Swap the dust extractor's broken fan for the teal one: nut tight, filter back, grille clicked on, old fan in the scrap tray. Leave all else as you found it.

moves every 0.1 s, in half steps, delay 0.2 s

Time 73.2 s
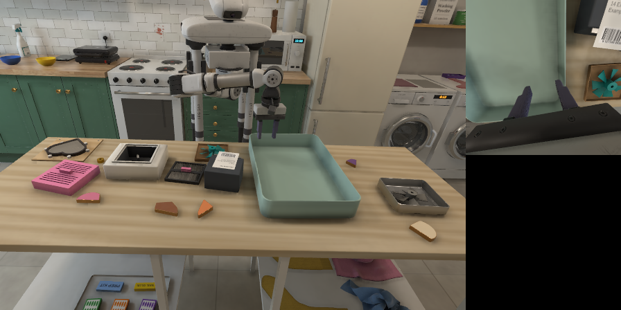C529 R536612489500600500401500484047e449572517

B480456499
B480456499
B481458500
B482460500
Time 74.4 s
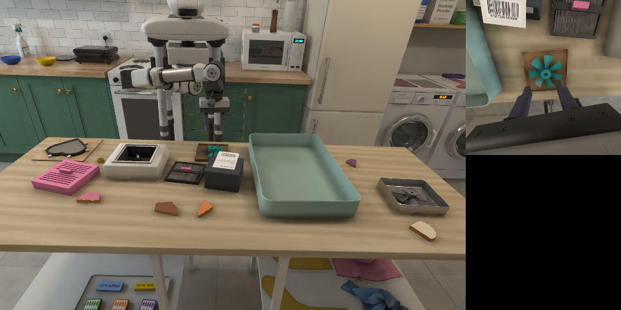C529 R487612502500600500401500484047e403572529

hold
hold
hold
hold
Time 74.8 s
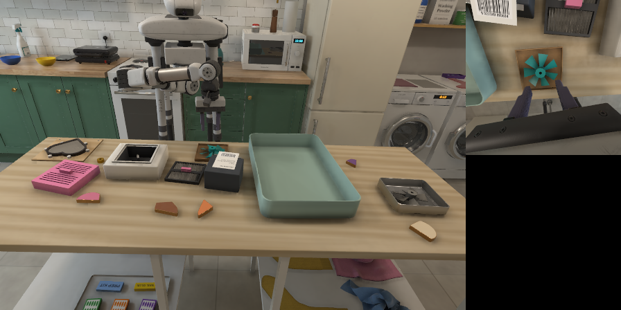C529 R486612502500600500401500484047e402572529

R503524499
R506548499
R507562497
R506560499
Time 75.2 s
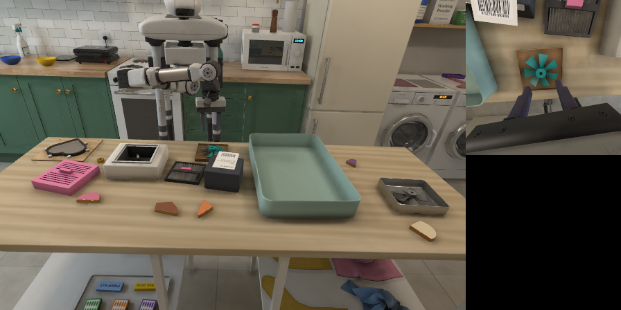C529 R486615502500600500401500484047e402574529

R507558500
R506556499
R504548498
R501534498
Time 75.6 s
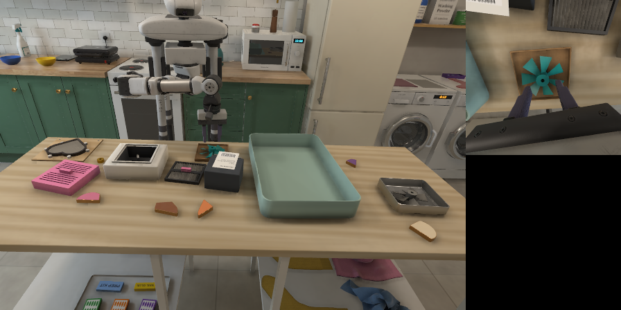C529 R487627502500600500401500484047e402580527

R500518500
hold
hold
R500500500500500500460
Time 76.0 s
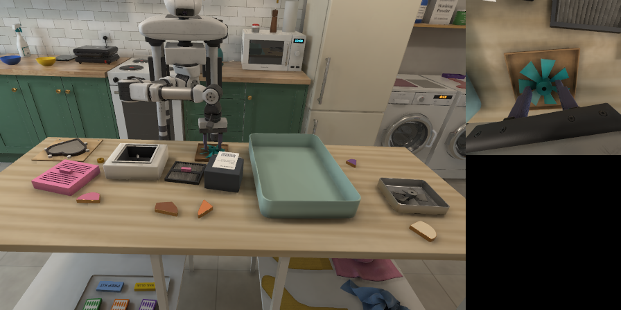C529 R488634502500600500401500484047e402582527

R500500500500500500460
R500500500500500500460
hold
R500500500500500500465
hold
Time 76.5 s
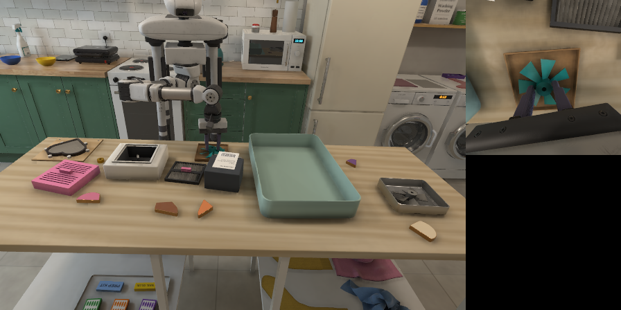C529 R488634502500600500401500484028e402582527

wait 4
R500486500
R500466500
R500430500
R497402498
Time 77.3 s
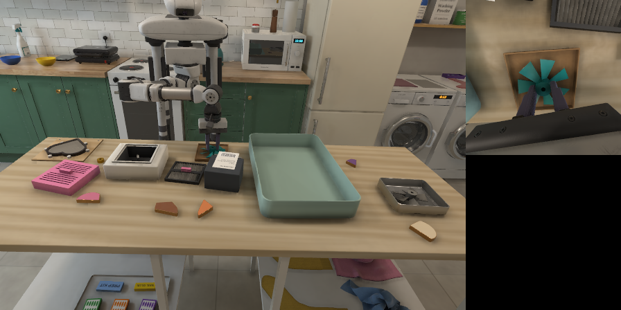C529 R488632502500600500401500484028e402581527

R478394490
R453410480e480444530
R425446468e458452544
R405478459e447480546
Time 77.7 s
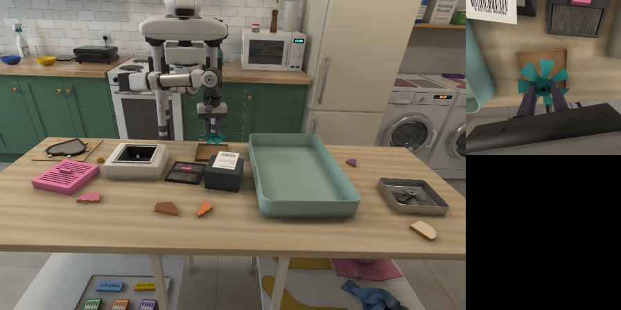C529 R485613500500600500401500484028e400570531

R393496454
R393500454
R393500454
R393502454e463484543
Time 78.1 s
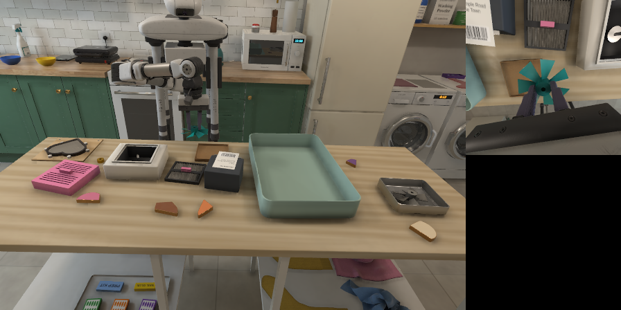C529 R465608492501600500401501484028e389569540

R392502453e469478542
R391498454
R393500454
R397500456
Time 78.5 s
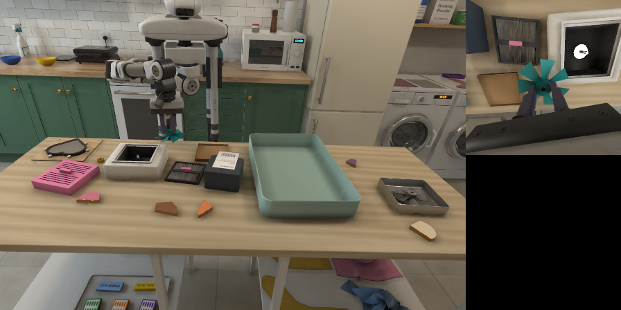C529 R442608482500600500401500484028e382568547

R412500462
R431500470
R459500482
hold
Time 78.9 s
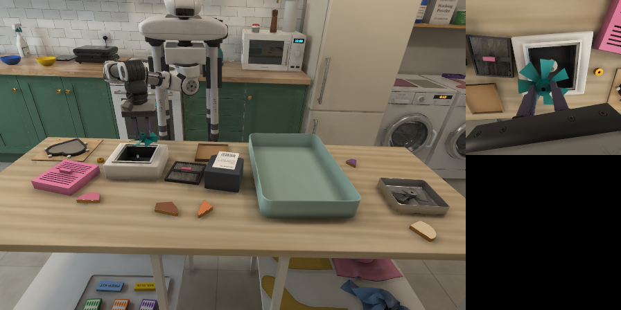C529 R422608473501600500401501484028e380570550

R498500499
hold
hold
hold
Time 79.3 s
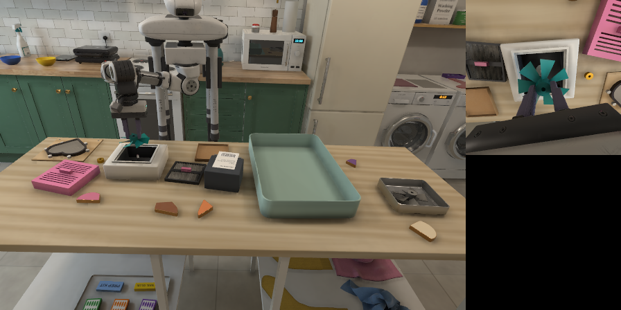C529 R419608471500600500401500484028e380570550

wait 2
R503528499
R506554499
R506556499
R502538501
R500518500
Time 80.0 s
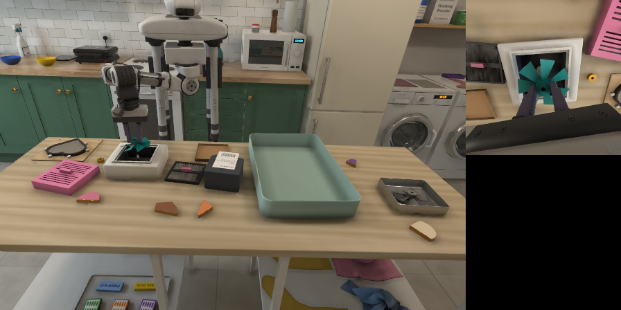C529 R419615471500600500401500484028e378574550

hold
R500502500
hold
hold
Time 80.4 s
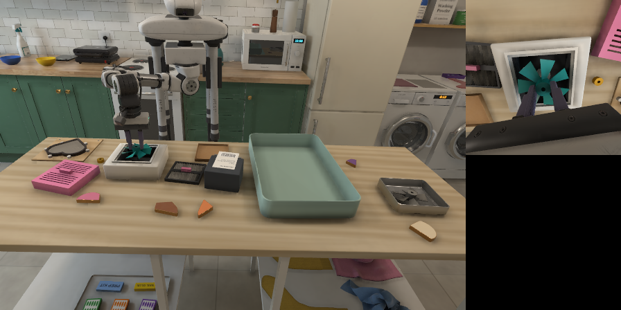C529 R420619471500600500401500484028e378575550

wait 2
R500504500
R500508500
R500512500
R500510500
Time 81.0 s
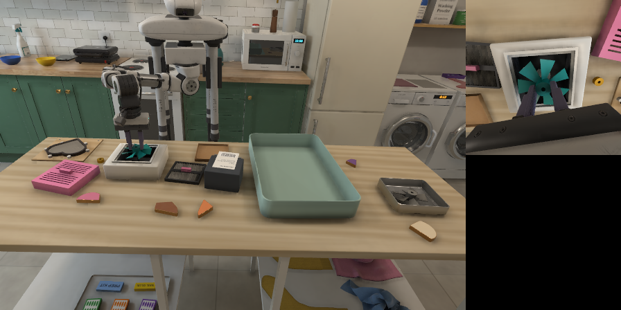C529 R420620471500600500401500484028e378576550

R500510500
R500510500
R500508500
hold
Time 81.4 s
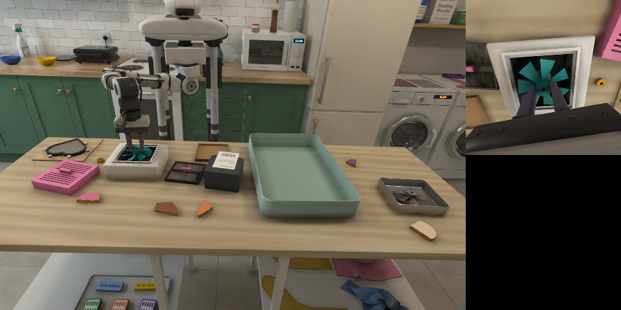C529 R420622471500600500401500484028e378577550

hold
hold
R500514500
R500528500
R500536500
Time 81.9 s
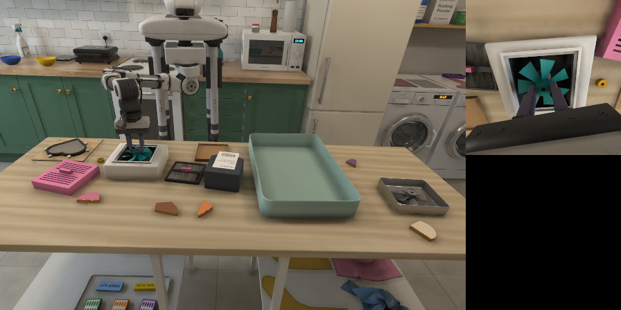C529 R420623471500600500401500484028e377578550

R500544500
R500550500
R500520500503500499518
R501502503
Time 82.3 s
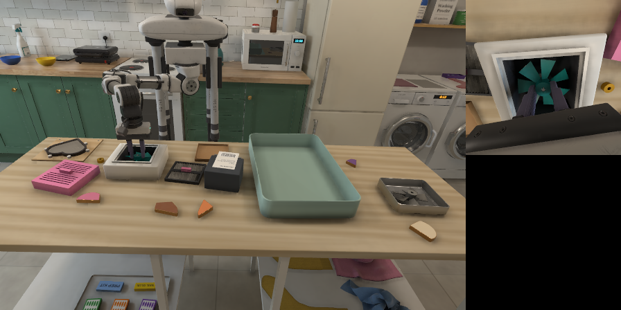C529 R420630471500600500401500484028e377581550

hold
hold
hold
hold
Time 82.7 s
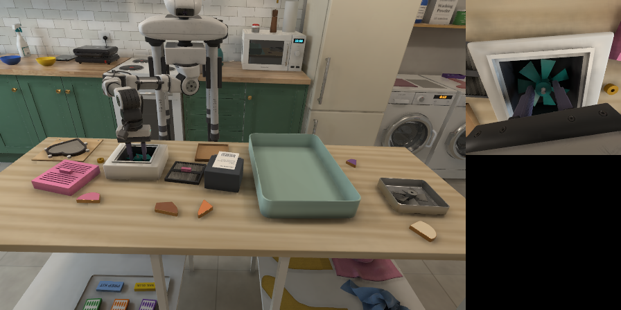C529 R420631471500600500401500484046e377581550

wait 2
R500484500
R500466500
R500456500
R496454499500502500492
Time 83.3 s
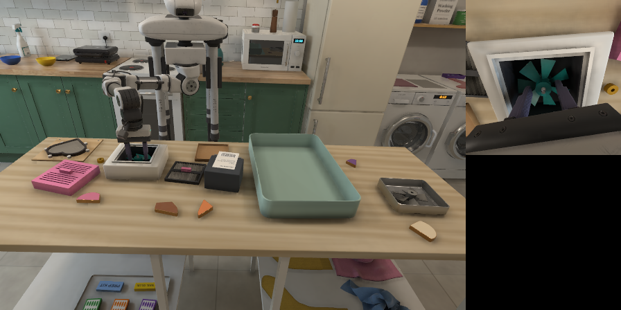C529 R420629471500600500401500484046e377580550

R471446504500508500500
R442438511500516500500
R419448520500520500500
R407468519500522500500
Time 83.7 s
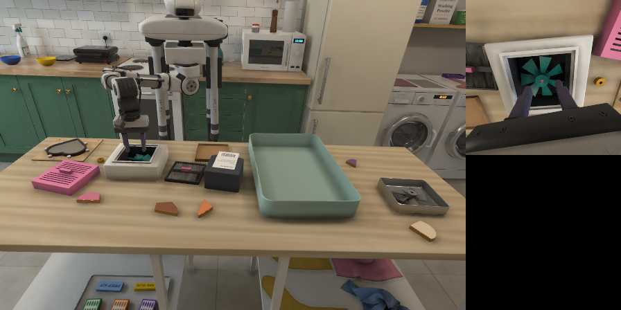C529 R416618472500600500401500488038e376574552

R402494520500522500500
R402516520500520500500
R410542518500520500500
R421558516499522502500
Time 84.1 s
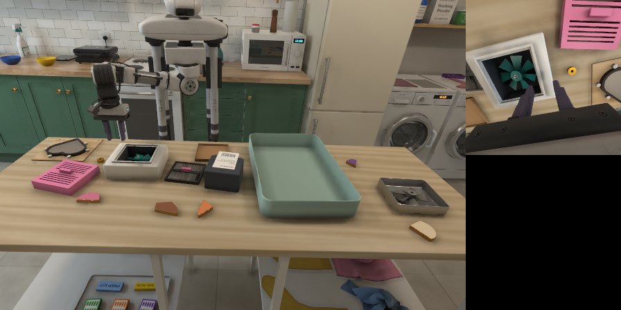C529 R396613476501600500400501504038e371574562

R440562513501520503500
R460552509502514501500
R479532505500508500500
R492514502
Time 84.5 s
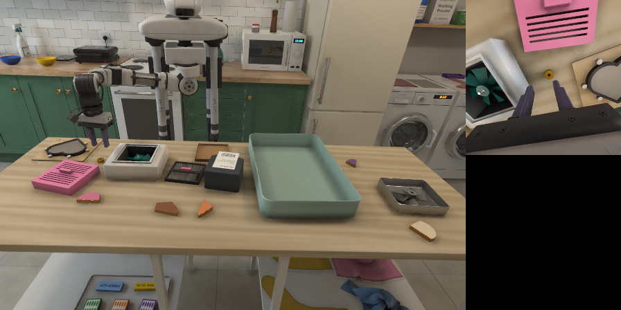C529 R381624479500600500402500518038e367579567

hold
hold
R500500500
hold
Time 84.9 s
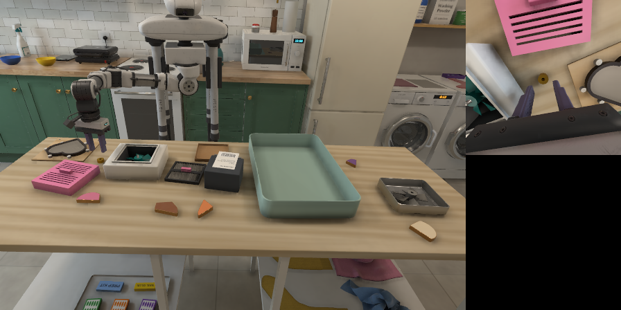C529 R380627479500600500402500520038e366580568

hold
R500530500
R501558498
R500560500
R500540500
R500518500
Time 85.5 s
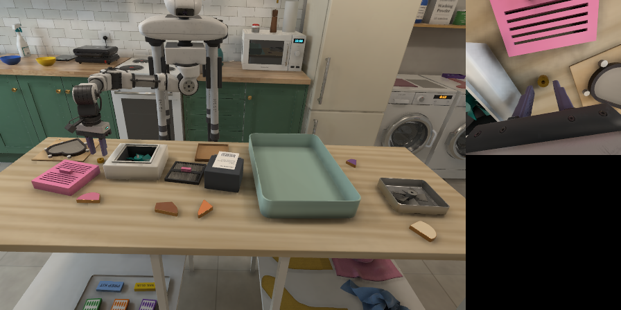C529 R380635479500600500402500520038e366585568

hold
R500502500
R500500500500500500462
hold
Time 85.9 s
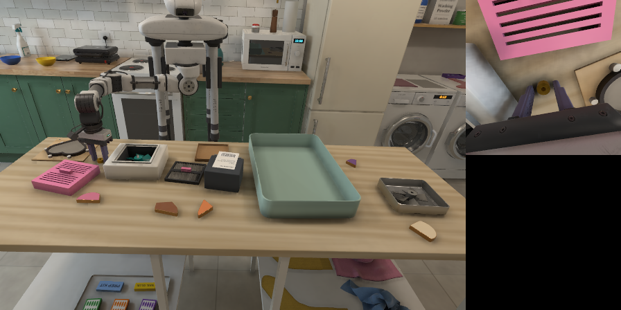C529 R380638479500600500402500520038e365586568

hold
hold
hold
hold
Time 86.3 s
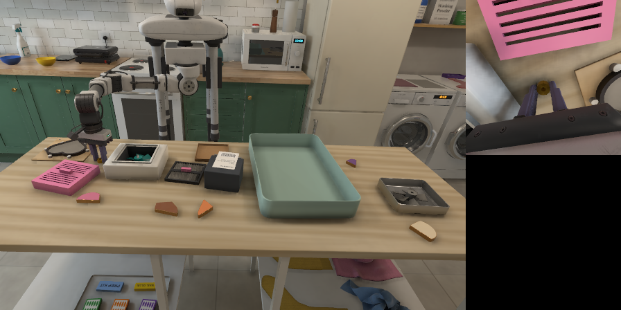C529 R380638479500600500402500520024e365586568

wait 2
R500486500
R500466500500498500500
R500434500500492500500
R506412499500484500500
R522406496500478500500
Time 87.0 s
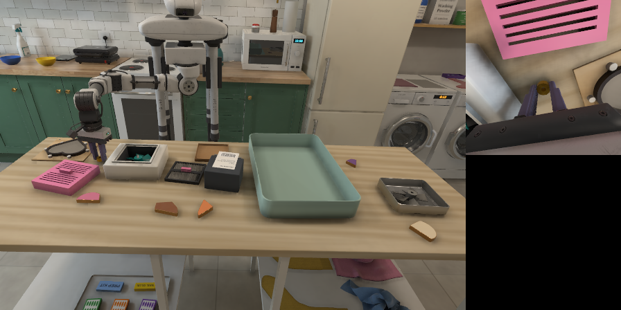C529 R379634479500600500402500519024e366582568

R544418492500474500500
R571450485500476500500
R591478480500478500500
R601496480500478500500
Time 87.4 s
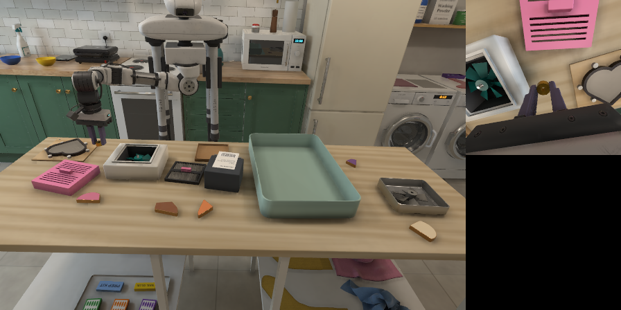C529 R386615478500600499400500503024e369574564

R602500478501478498500
R601506480501478498500
R594516479500478500500
R568534486500480500500
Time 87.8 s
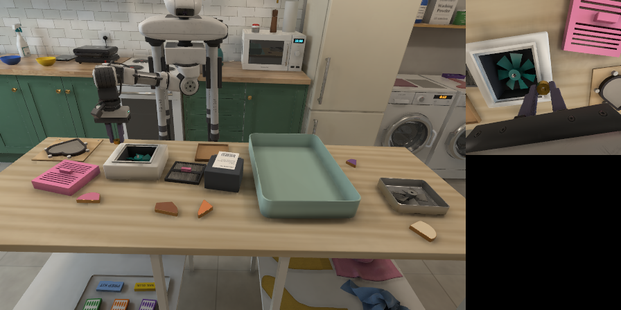C529 R407614474500600500401500487024e375574554

R539544493500484500500
R515532496
R506514499500496500500
hold
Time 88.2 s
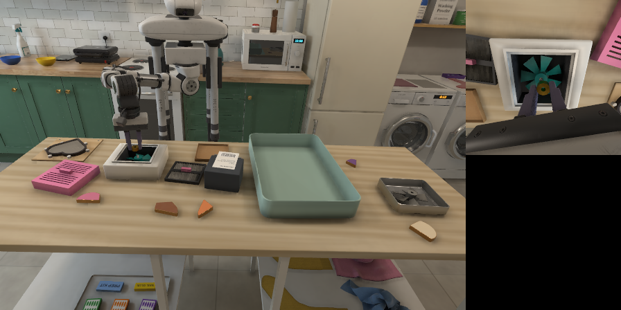C529 R419621471500600500403500474024e378577549

hold
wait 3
R498504499
R498508499
R500512500
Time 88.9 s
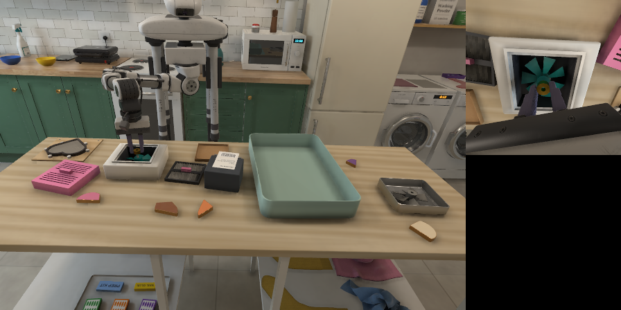C529 R420622471500600500404500473024e378577549

R500510500
R500512500
R500514500
hold
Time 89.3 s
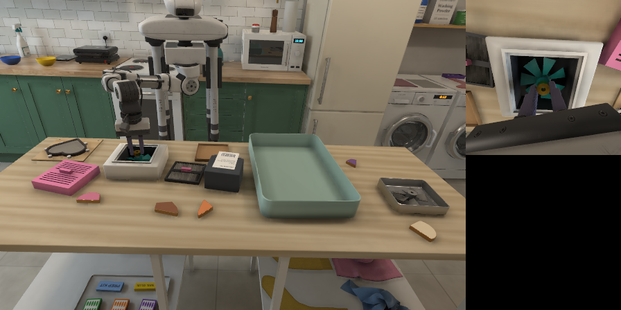C529 R419624471500600500404500473024e378578549

R499504502
hold
hold
R500502500500546500500
R500502500500590500500
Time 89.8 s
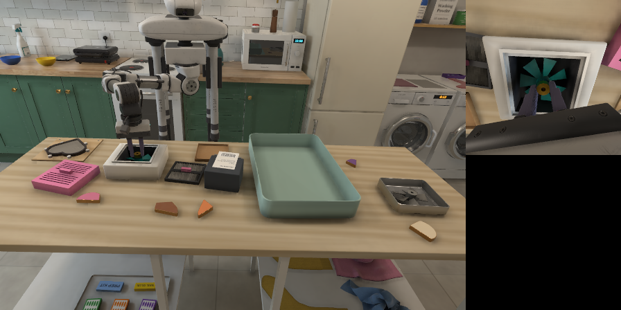C529 R420626471500600500404500473024e377579549

R498502499499612502500
R497502501499612502500
R497502501499612502500
R497502501499614502500
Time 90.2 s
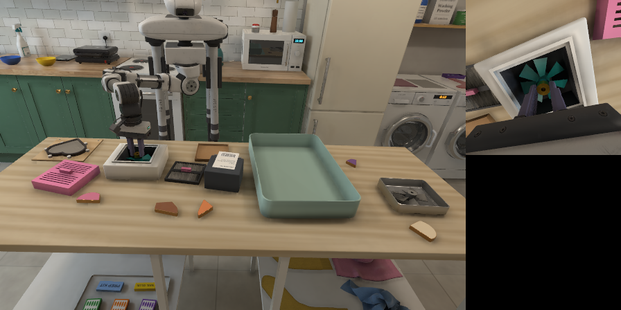C529 R420626471500600500406500534024e378577550

R497502501499614502500
R497502501499612502500
R497502501499612502500
R497502501499614502500
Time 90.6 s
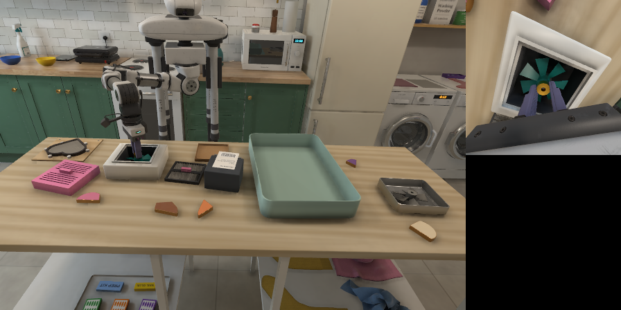C529 R420626471501600500460500592024e378574551

R497502501499614502500
R497502501499614502500
R497502501501612503500
R497502501501612503500
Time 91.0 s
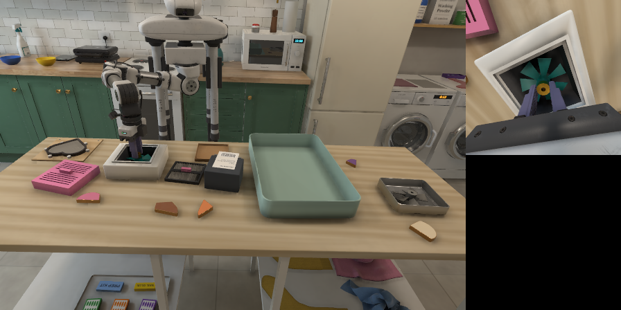C529 R420626471501600500539500592024e379570551

R497502501499614502500
R497502501499614502500
R497502501501612503500e504490501
R497502501501612503500
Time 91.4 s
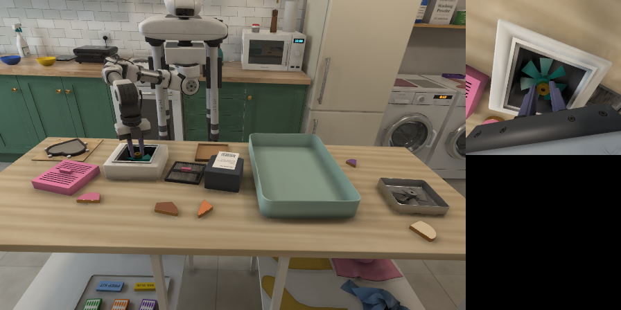C529 R420626471501600500594499535024e380565552

R497502501501614503500e504490501
R497502501501614503500e498504499
R497502501501612503500
R497502501501612503500e504494498
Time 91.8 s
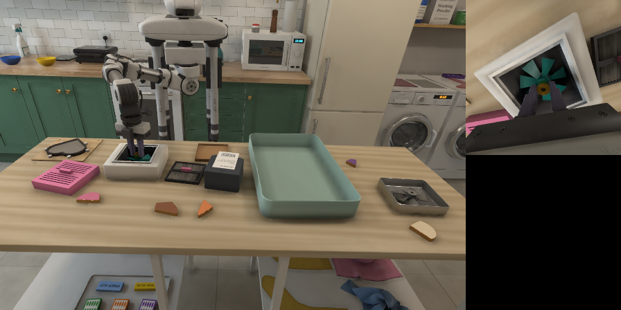C529 R420626471501600500590499455024e380565552

R497502501501612503500e499506497
R497502501501614503500
R497502501502614501500e504490501
R497502501502614501500
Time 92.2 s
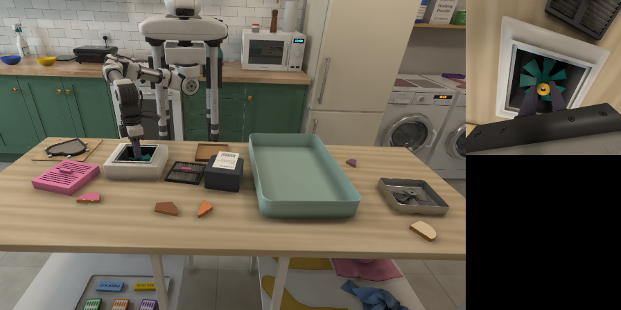C529 R420626471501600499530499405024e380565552

R497502501501612503500
R497502501501604503500
R497502501500568500500
R497502501500528500500
